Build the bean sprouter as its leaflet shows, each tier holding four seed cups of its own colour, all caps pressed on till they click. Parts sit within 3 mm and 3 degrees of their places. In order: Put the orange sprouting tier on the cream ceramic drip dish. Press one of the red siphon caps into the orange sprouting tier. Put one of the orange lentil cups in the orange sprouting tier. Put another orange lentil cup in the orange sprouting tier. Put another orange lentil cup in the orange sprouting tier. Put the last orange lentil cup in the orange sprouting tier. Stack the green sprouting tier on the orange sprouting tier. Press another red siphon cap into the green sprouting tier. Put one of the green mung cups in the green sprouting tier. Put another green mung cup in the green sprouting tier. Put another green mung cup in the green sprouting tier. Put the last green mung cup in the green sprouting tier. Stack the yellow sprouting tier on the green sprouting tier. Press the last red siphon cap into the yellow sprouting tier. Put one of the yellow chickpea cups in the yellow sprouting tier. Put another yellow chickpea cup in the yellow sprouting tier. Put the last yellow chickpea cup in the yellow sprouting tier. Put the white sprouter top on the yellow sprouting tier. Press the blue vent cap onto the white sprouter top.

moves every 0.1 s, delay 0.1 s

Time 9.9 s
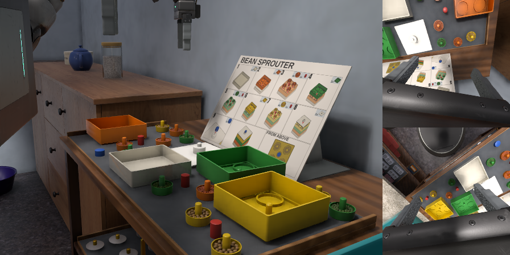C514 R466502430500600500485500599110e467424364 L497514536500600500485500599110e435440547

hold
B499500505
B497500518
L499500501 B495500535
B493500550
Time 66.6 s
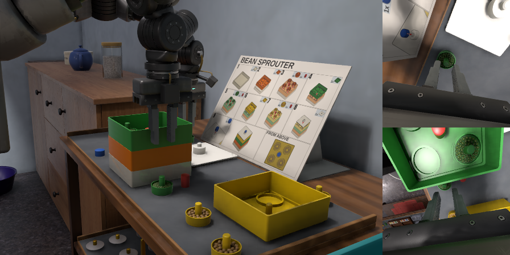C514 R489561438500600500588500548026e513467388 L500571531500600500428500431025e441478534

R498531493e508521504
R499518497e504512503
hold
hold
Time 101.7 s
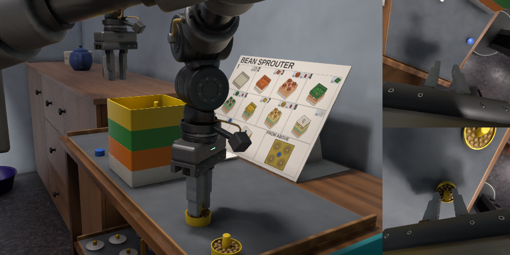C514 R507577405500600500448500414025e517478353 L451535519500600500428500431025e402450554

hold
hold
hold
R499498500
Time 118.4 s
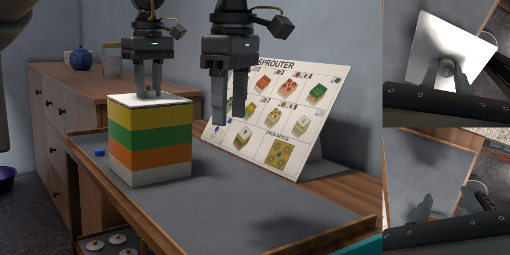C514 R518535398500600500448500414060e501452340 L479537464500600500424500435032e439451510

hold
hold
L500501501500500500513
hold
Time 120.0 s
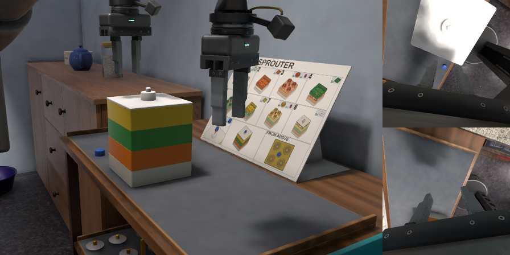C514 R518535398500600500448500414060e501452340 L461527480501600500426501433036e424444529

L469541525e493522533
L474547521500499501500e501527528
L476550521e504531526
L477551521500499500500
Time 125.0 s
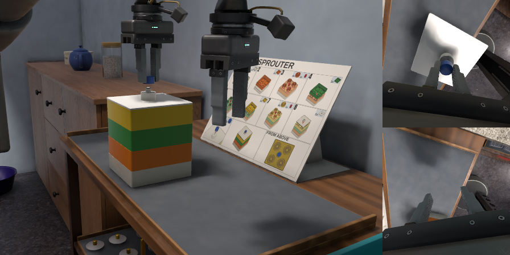C514 R518535398500600500448500414060e501452340 L479528465500600500428500431025e435444508

hold
hold
L500504501
L500508500
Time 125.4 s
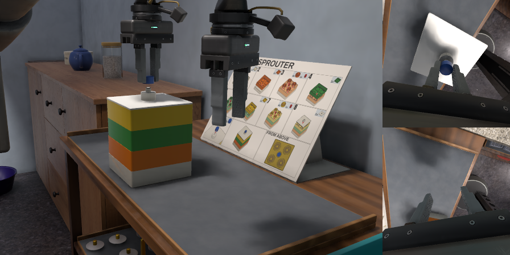C514 R518535398500600500448500414060e501452340 L479528464500600500428500431025e435444508

L500510500
L500510500
L500509500
L500509500
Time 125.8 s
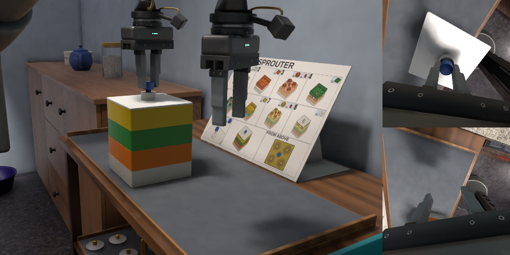C514 R518535398500600500448500414060e501452340 L479533464500600500428500431025e437447509

L500507500
L500508500
hold
hold
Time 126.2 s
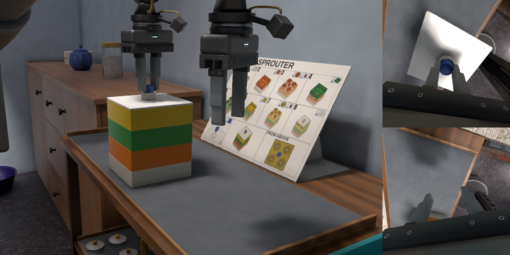C514 R518535398500600500448500414060e501452340 L479533464501600500428500431025e437447509

hold
hold
R502500501 L500509501
hold
R502500501
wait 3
L500504500
L500500500500500501511
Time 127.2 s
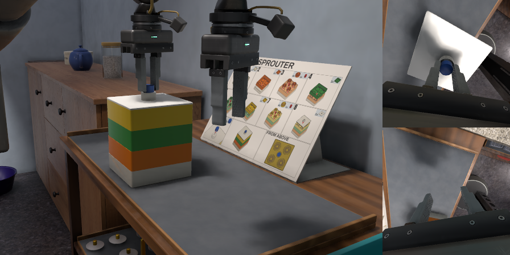C514 R518535398500600500448500414060e501452340 L479533464501600500428500431025e437447509

L500499500
hold
hold
L499498501
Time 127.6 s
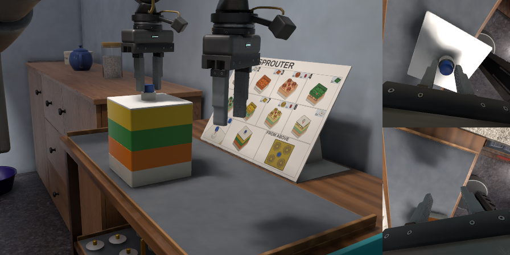C514 R519535398500600500448500414060e501452340 L479533464500600500428500431036e437447509

L499492502
L498486505
L492481517
L485479531500500500524
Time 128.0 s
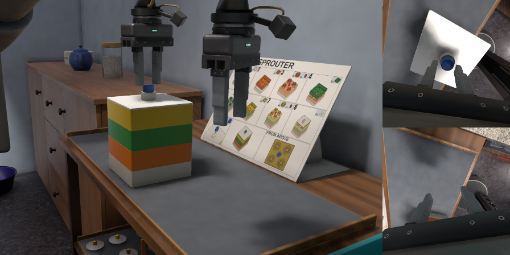C514 R519535398500600500448500414060e501452340 L477527469500600500428500431036e434444511

L480481541
L478485545
L478487545
L479487542e468491530
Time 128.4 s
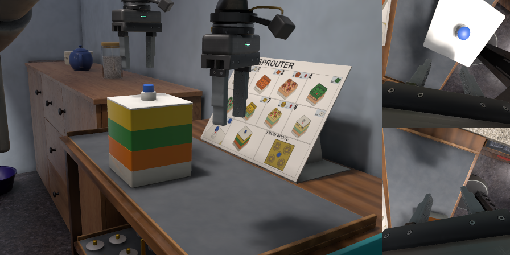C514 R519535398500600500448500414060e501452340 L468520487500600500428500431060e422440526

L484490532
L489493521
L495497510
hold
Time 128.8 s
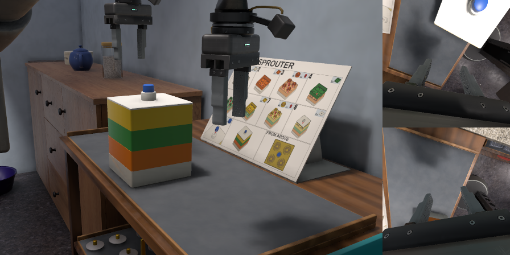C514 R518534398500600500448500414060e501452340 L464518495500600500428500431060e414438532

hold
L500500500
hold
hold
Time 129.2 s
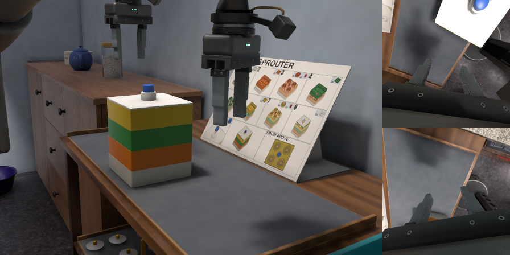C514 R519535398500600500448500414060e501452340 L464518495500600500428500431060e414438532

hold
R499500500
hold
hold
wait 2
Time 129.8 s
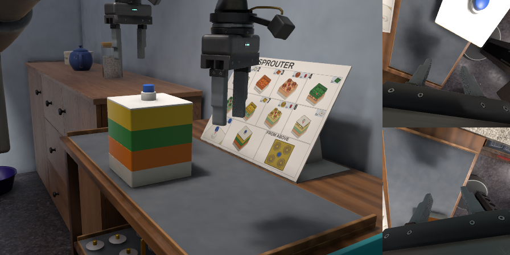C514 R518535398500600500448500414060e501452340 L464518495500600500428500431060e414438532

hold
hold
hold
hold
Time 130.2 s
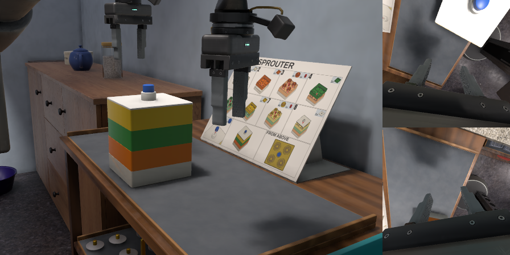C514 R518535398500600500448500414060e501452340 L464518495500600500428500431060e414438532

hold
hold
hold
hold
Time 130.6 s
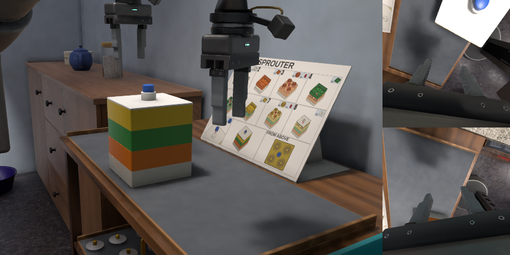C514 R518535398500600500448500414060e501452340 L464518495500600500428500431060e414438532

done
